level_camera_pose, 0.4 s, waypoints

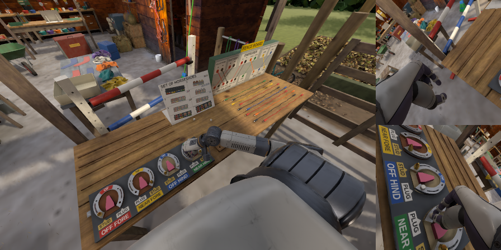R 11 653 347, 0 100 0, -98 0 19, 0, tips 15 40 124, 17 51 125, 6 44 69, -10 41 62, -22 40 56. L -598 376 99, 0 100 0, 23 0 -97, 10, tips 15 -29 125, 15 -65 125, 7 -43 74, -10 -40 66, -21 -39 59. Base. Camera 1573, 0 75 67, 100 0 0
R503663337500600500402500519000t500500500i500500500m500500500r500500500l500500500 L350594275500600500523500403010t500500500i500500500m500500500r500500500l500500500 B500500500

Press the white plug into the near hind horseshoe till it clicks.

R503667337t501509497i501491497r500501499 Lt501501500i500501500
